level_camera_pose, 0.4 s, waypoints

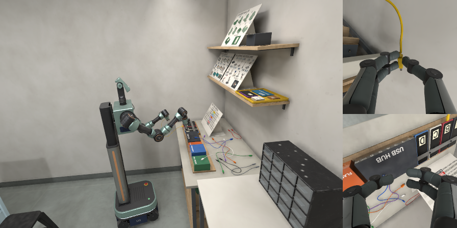R 106 780 1648, 21 88 43, 16 -46 87, 21, tips 0 -19 129, 12 19 131, -12 19 131. L -124 854 2118, 2 59 81, -45 -72 54, 3, tips 0 12 145, 12 -8 147, -12 -8 146. Base. Camera 1800, -3 35 93, 100 8 0
R527695662521588543516454587021t500500500i500500500m500500500 L469714780502559581455428554003t500500500i500500500m500500500 B500500500

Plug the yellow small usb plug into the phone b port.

R526694663520587545516452586021 L462707788482540590464412532000t500486494i500511495m500511495
